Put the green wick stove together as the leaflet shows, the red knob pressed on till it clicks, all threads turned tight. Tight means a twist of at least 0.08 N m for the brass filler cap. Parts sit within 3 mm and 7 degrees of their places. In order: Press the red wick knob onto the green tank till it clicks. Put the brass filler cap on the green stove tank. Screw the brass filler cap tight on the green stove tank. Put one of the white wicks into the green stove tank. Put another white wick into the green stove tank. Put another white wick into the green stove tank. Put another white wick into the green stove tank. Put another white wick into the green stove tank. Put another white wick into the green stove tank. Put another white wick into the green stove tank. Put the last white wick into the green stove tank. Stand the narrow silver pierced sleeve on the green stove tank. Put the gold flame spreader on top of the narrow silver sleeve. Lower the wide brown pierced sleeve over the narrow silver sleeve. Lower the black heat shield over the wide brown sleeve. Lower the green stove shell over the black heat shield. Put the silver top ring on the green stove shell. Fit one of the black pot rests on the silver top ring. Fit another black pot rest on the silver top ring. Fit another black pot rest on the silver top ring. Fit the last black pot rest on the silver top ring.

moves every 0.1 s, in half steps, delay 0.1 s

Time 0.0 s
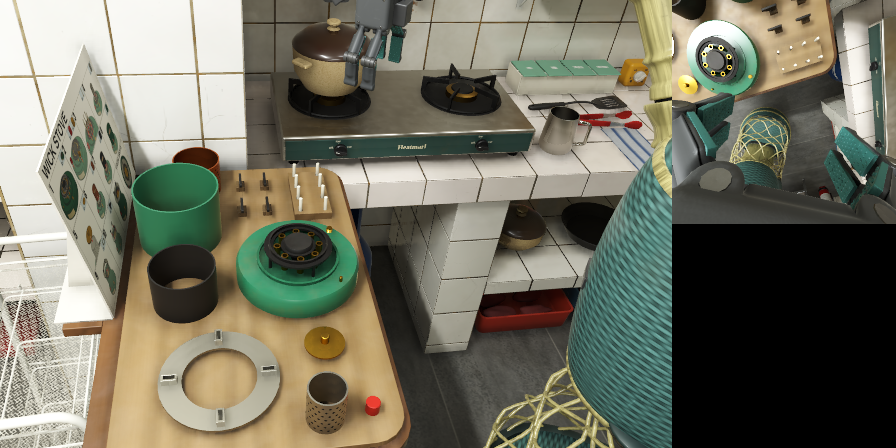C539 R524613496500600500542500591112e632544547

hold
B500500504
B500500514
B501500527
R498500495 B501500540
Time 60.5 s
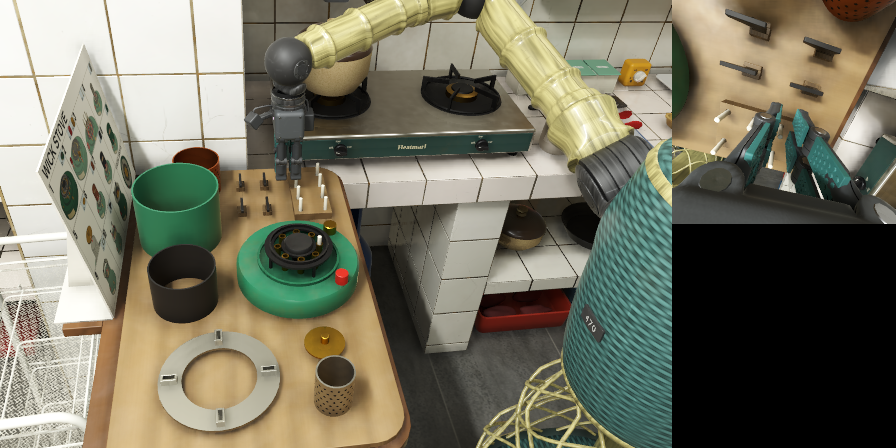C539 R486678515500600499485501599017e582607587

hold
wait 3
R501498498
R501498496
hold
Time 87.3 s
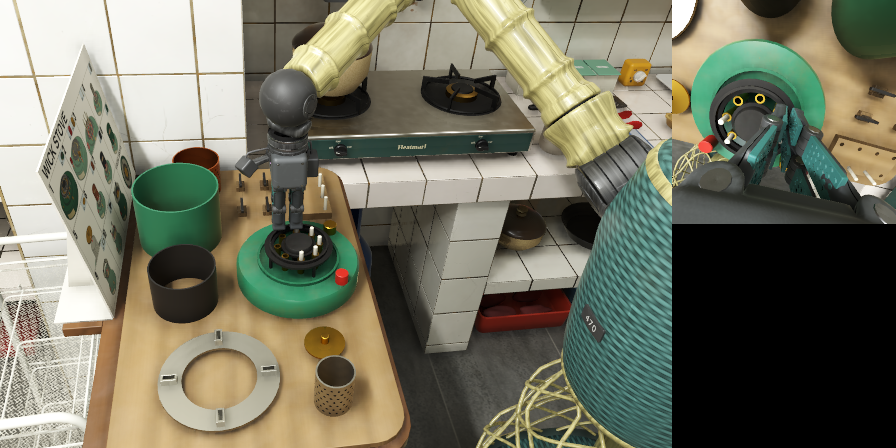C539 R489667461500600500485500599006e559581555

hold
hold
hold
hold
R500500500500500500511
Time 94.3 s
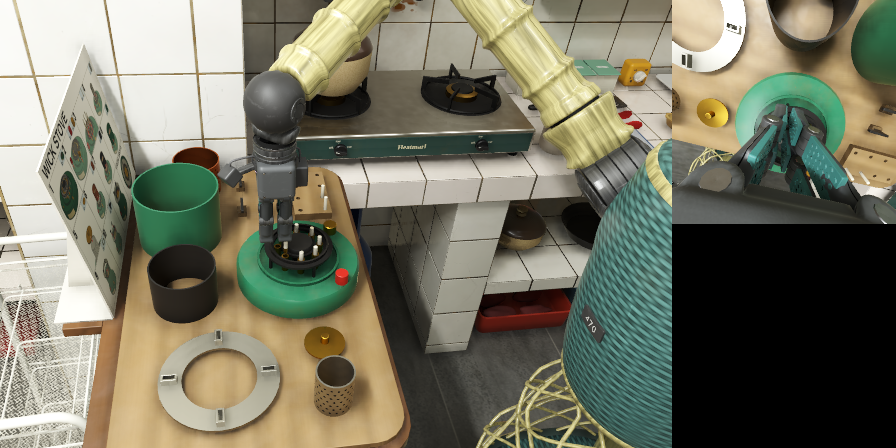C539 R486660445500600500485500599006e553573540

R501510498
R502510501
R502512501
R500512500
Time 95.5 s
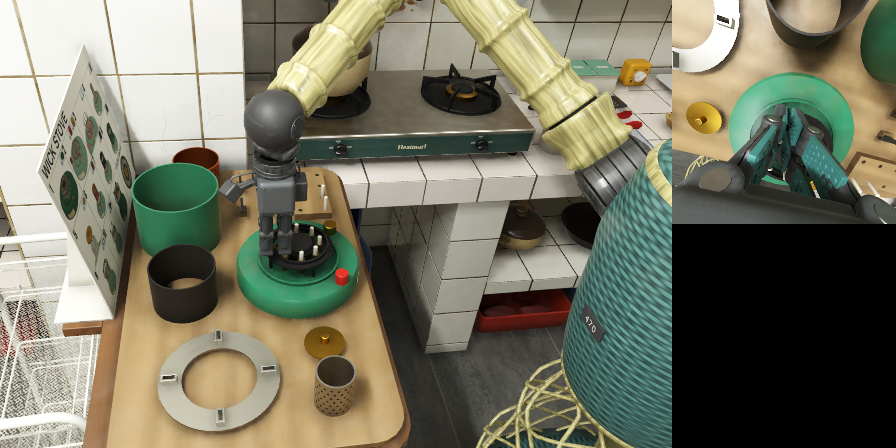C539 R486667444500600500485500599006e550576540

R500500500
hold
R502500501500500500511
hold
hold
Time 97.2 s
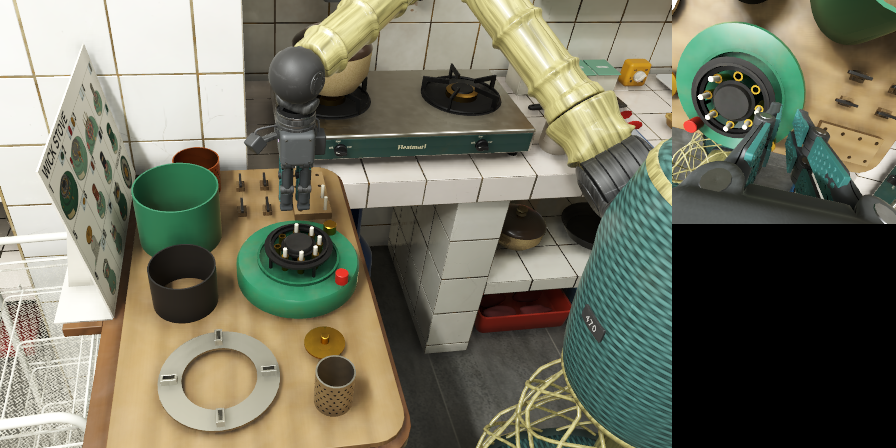C539 R493662474500600499485500599017e568584566

R526530608e562568579
R525536603e562574574
R520542589e552572562
R514548565
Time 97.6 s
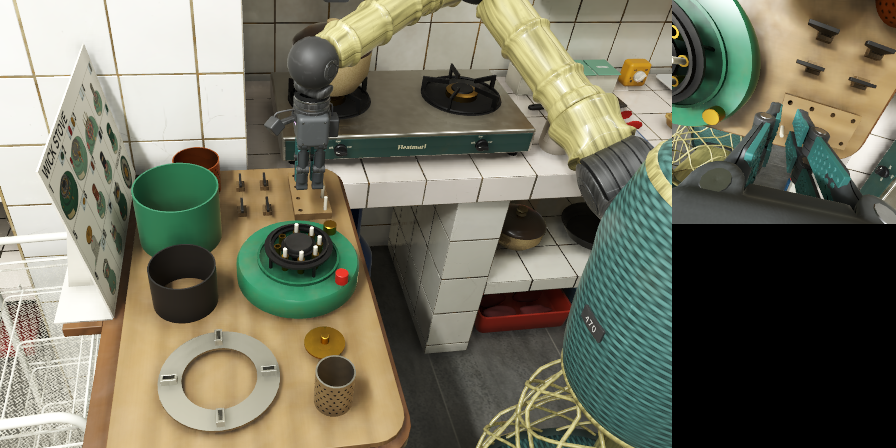C539 R498669497500600499485501599017e582599583

R508546537
R504538512
R502524501
R501510498
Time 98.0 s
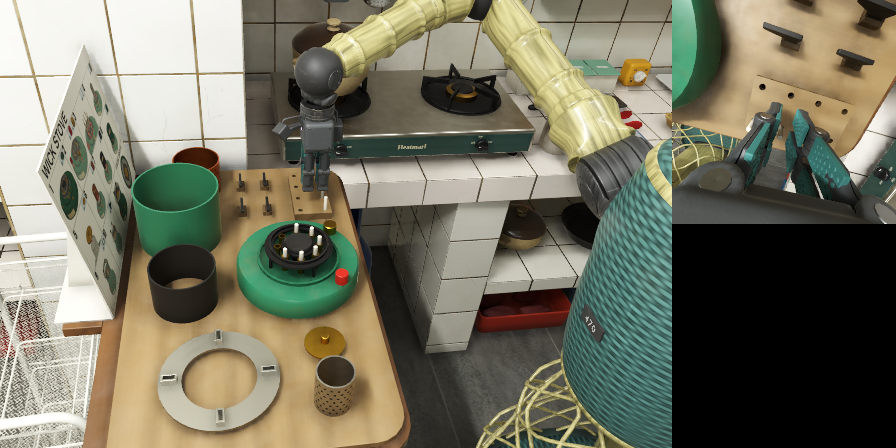C539 R501678507500600500485500599017e587608590

hold
hold
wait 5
R501498498500500500483
hold
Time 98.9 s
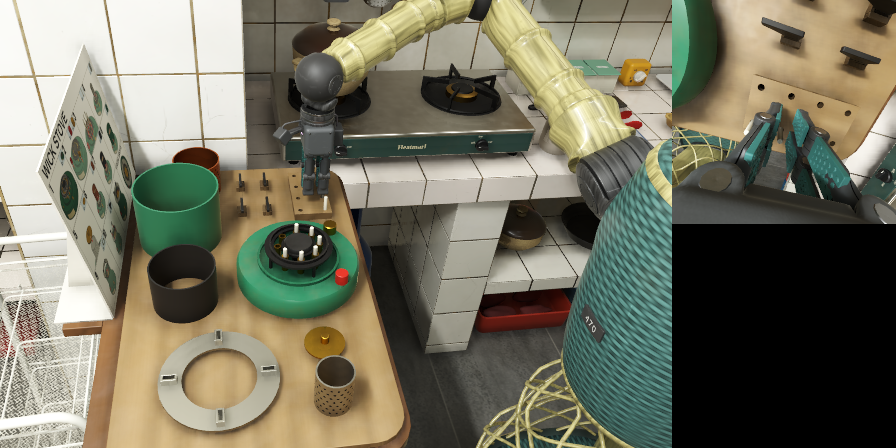C539 R501680507500600500485500599017e587608590

hold
R501500498
R501496498
R501480498
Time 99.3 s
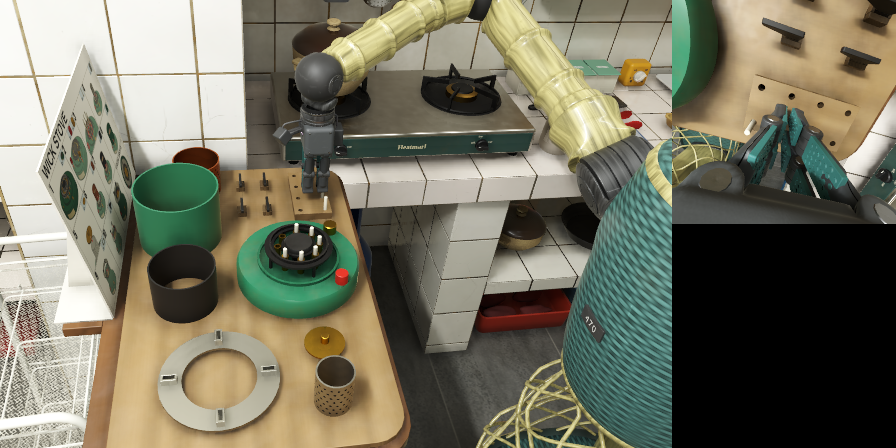C539 R501680507500600500485500599006e587608589

R500460496
R496436483
R488424463e484454475
R478424434
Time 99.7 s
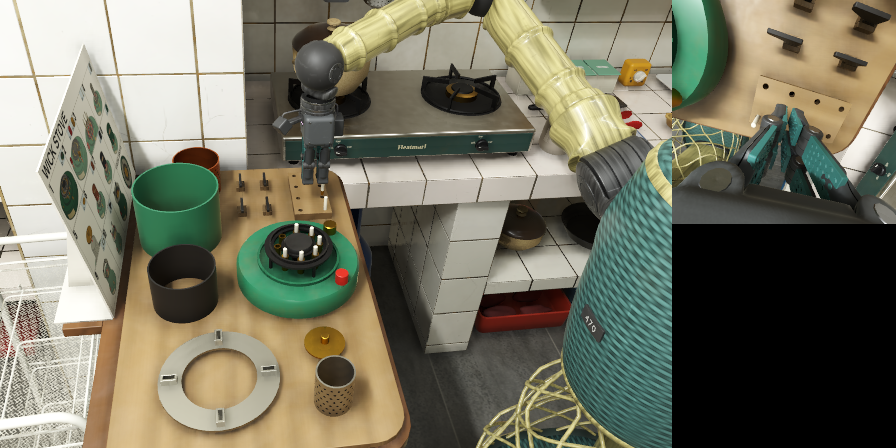C539 R500672506500600500485500599006e587605588

R470434410
R465444395
R465456389e437432417
R464470386e436444414
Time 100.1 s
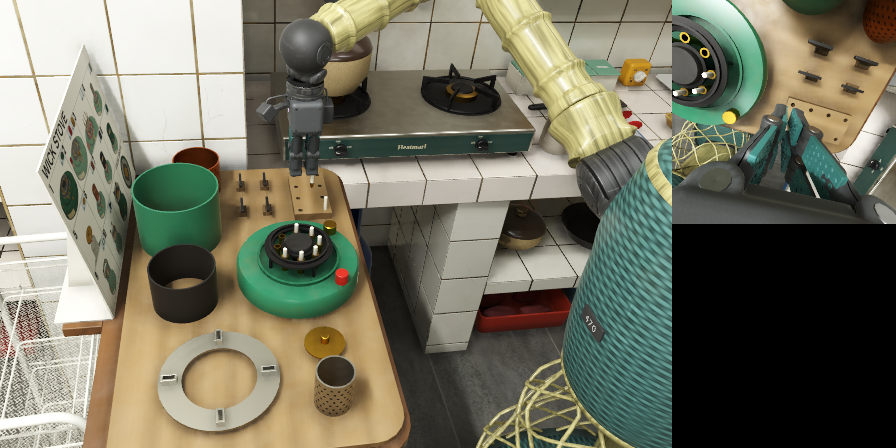C539 R494657488500600501484499599006e577587574

R463482388e437452412
R465498393e440464416
R472514410e447478429
R482532446e464496459
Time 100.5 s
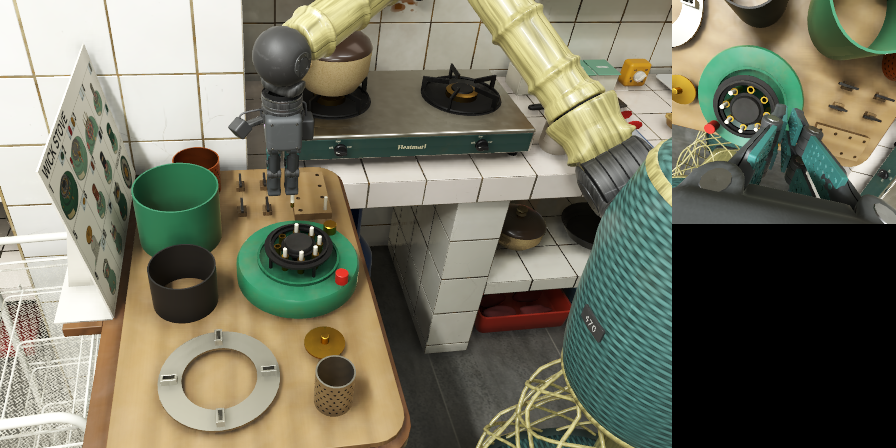C539 R486653464501600501484499599006e563576555

R492536480e481508489
R500524500
R502508501
hold
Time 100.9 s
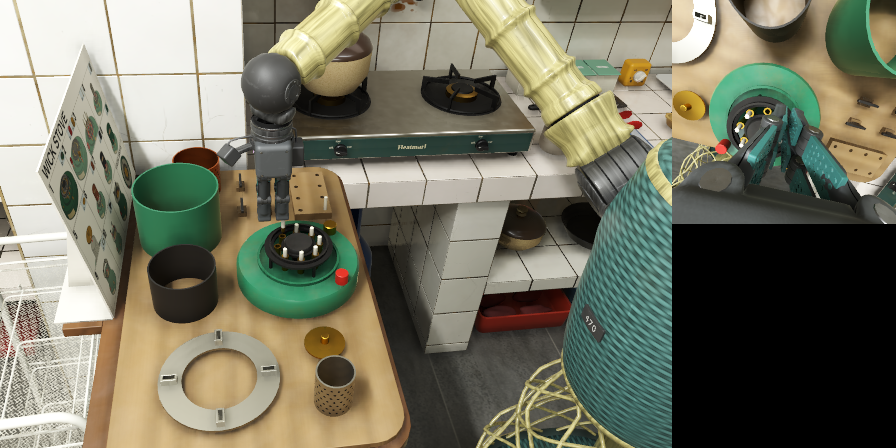C539 R484659457500600500485500599006e557576549

hold
hold
R498504499
R498508499
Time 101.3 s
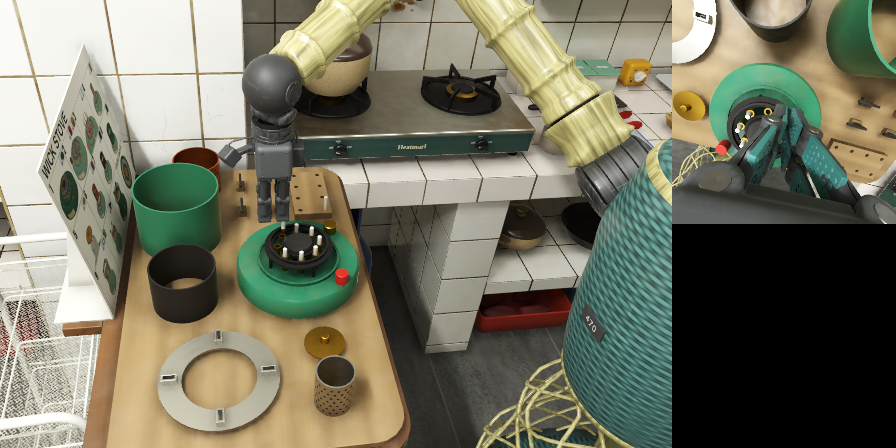C539 R484659457500600500484500599006e557576549

R499510497
R501510498
R500510500
R500510500
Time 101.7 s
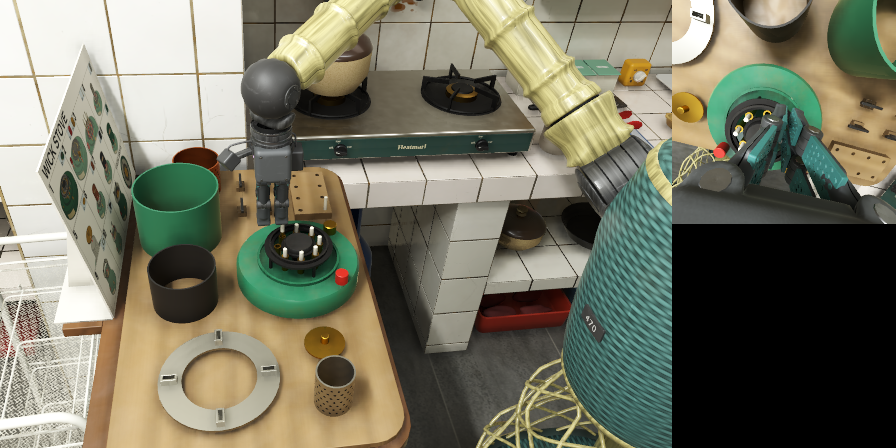C539 R483661457500600500485500599006e556577549

R500510500
R501510498
R501508498
R500508500
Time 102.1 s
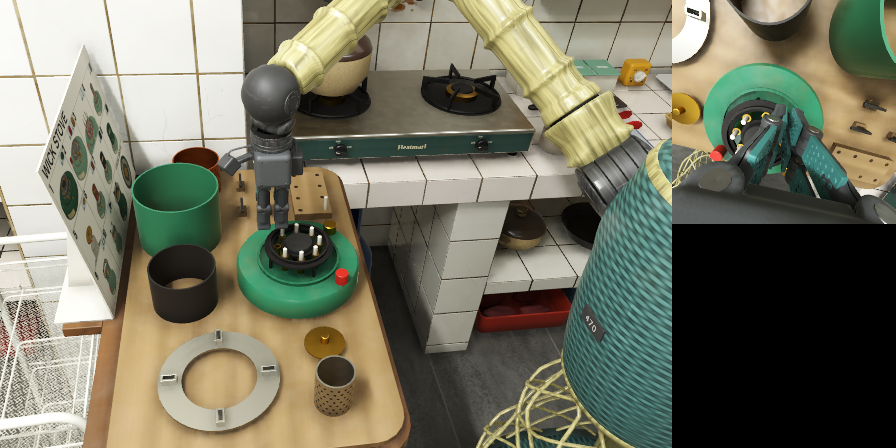C539 R483663457500600500485500599006e556577548

R500510500
R500510500
R501510498
R503508499
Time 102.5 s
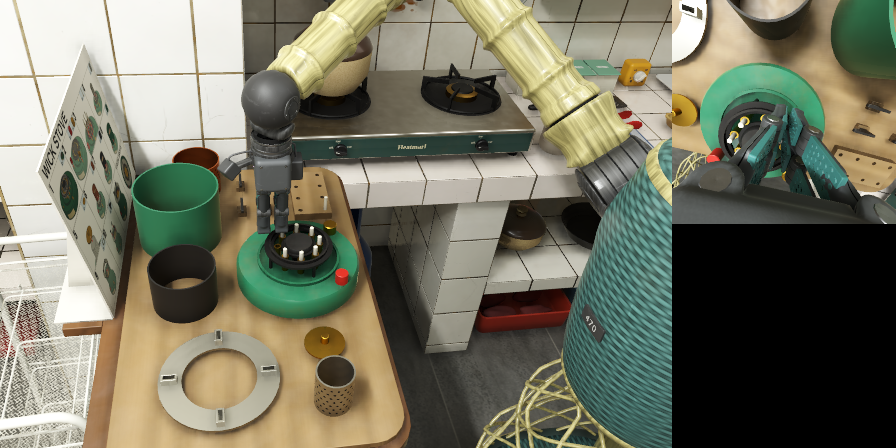C539 R483666457500600500485500599006e555578548

R501508498
R500508500
hold
hold
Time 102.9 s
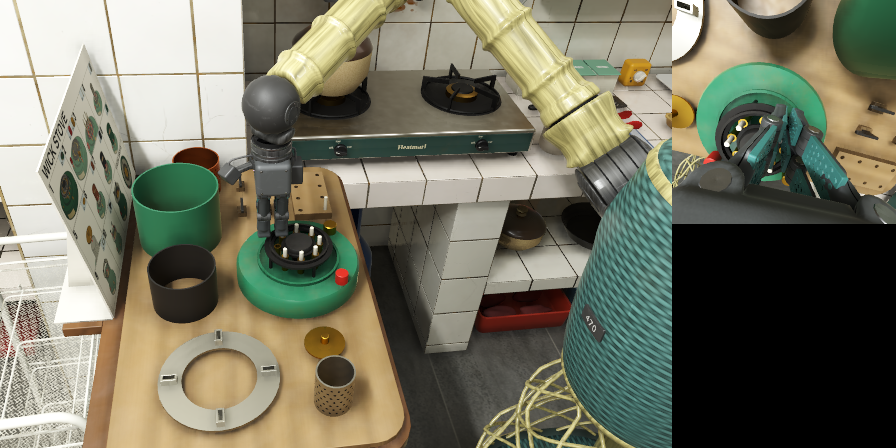C539 R483668457500600500485500599006e555578548

hold
R501500498500500500511
R501500498
hold
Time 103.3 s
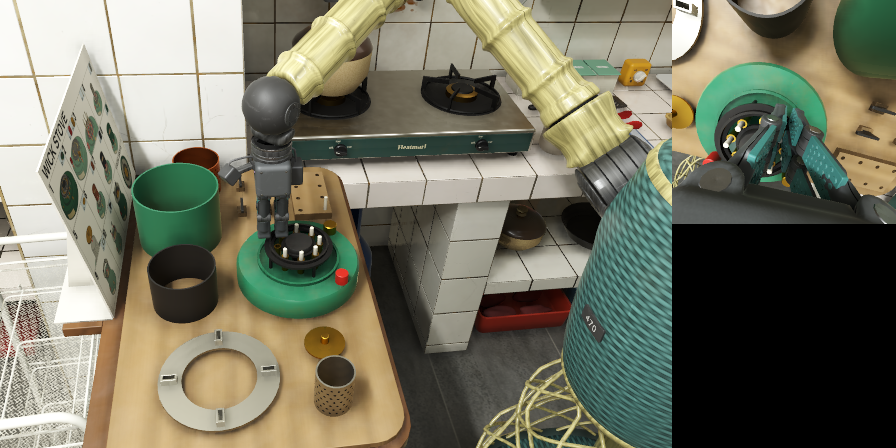C539 R483668457500600500485500599014e555578548

hold
R500494500
R501478503e507500509
R508464514e516500519
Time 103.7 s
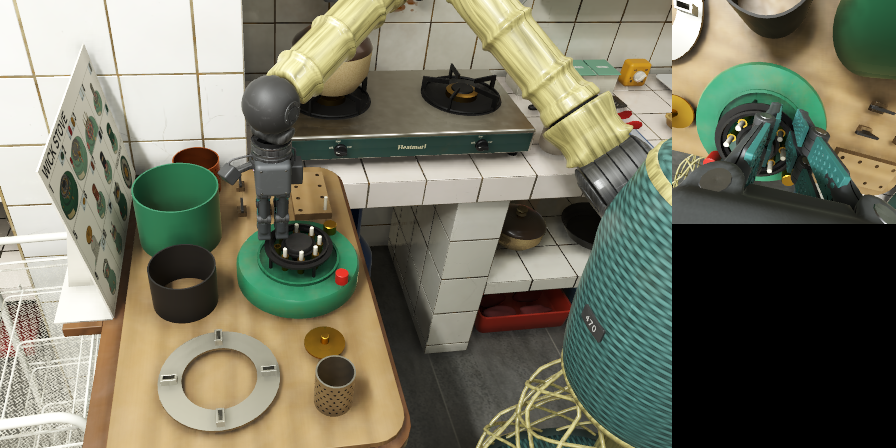C539 R483667457500600500484500599017e555578548

R523468547e538506546
R536482580e558518573
R547502603e568536592
R549518610e572552599
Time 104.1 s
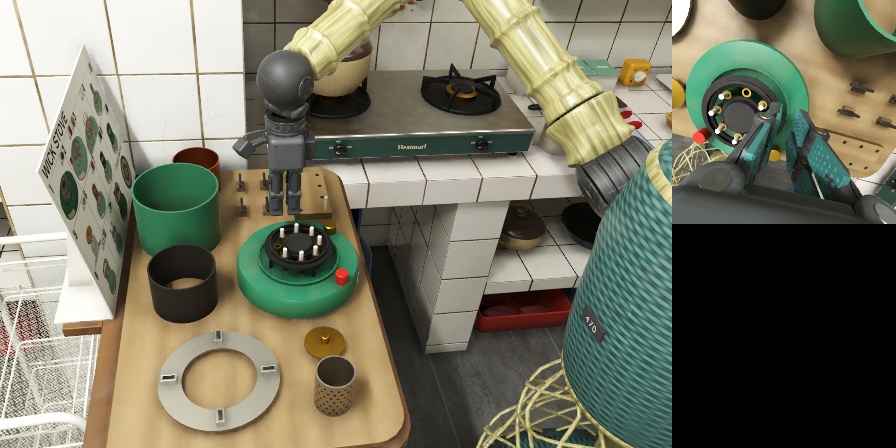C539 R489661469500600500485500599017e563580558

R551536609e571564597
R548546601e568570587
R538554580e551568568
R527558555
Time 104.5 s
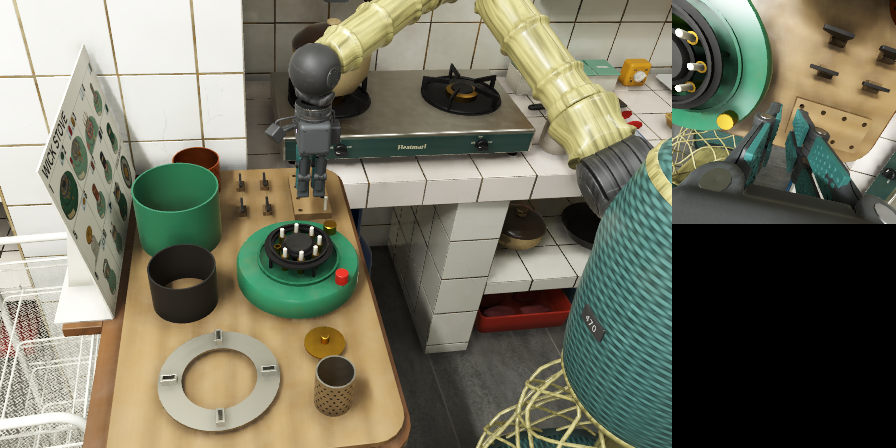C539 R499669492499600499485501599017e578593578

R514552526
R504540508
R501520498
hold
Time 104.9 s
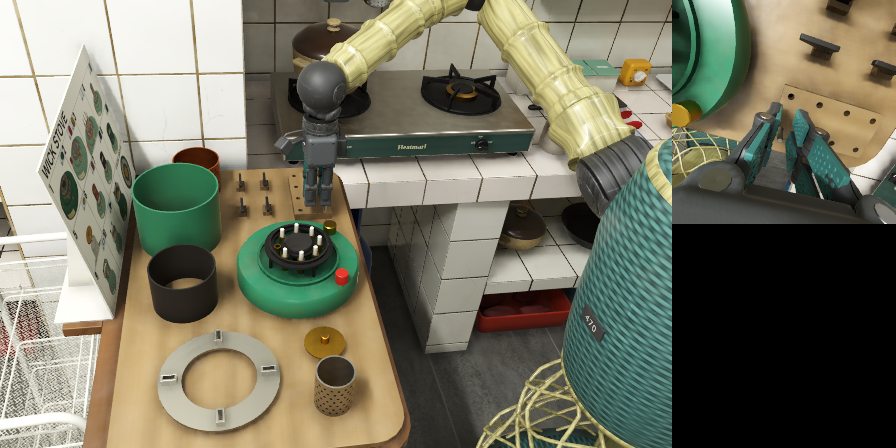C539 R502680497500600500485500599017e582602585

hold
R500498500500500500483
hold
hold
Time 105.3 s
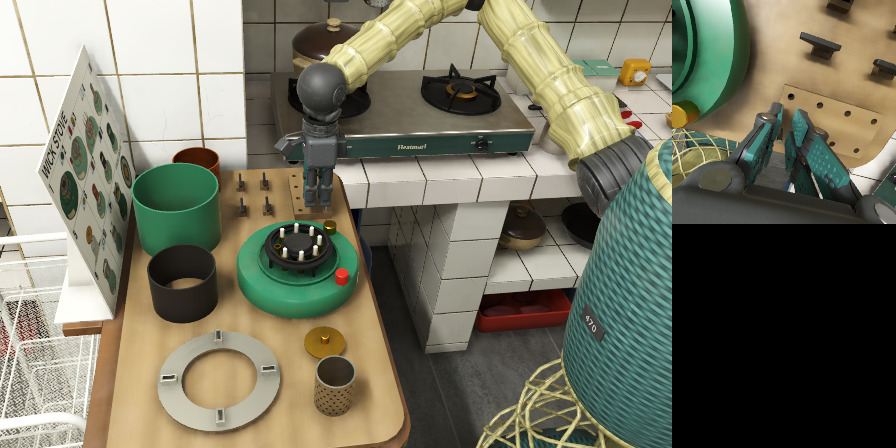C539 R502680497500600500485500599015e582601584

hold
R501496498
R501480498
R500460496
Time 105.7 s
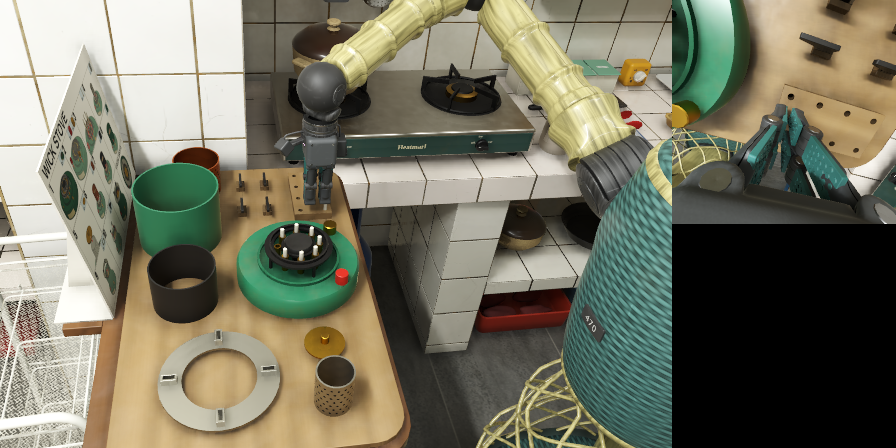C539 R502679497500600500485500599006e582601584

R493440478e494472483
R483430455e478454466
R470428431
R463432411
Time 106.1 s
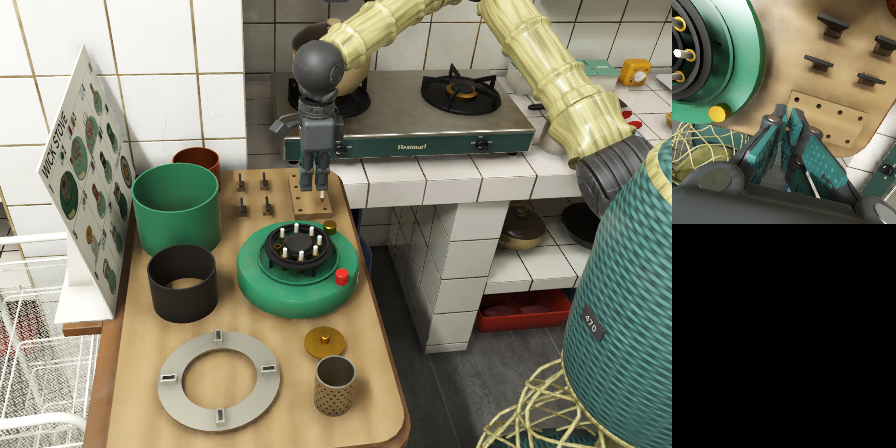C539 R499666491500600500485500599006e580595581

R458438401e444430415
R457448397e443442413
R454458393e440448409
R454472393e441458407
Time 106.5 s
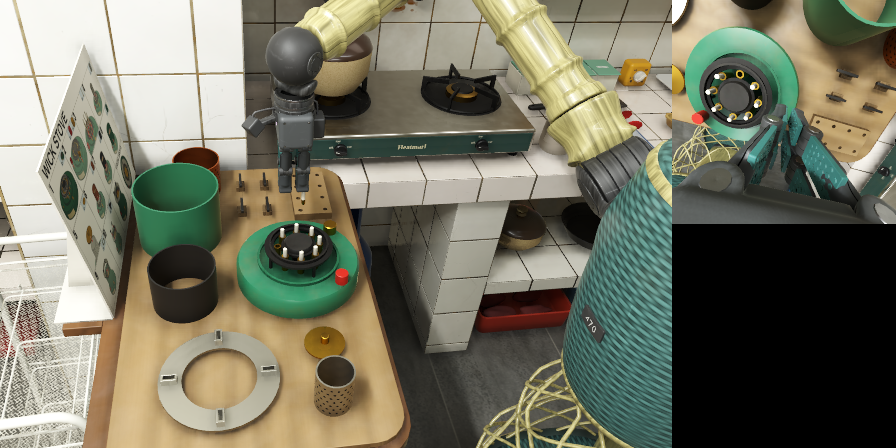C539 R490653470501600501485500599006e569580562

R460500402e443474417
R467526422e450492434
R480540456e466504464
R494542487e482512491
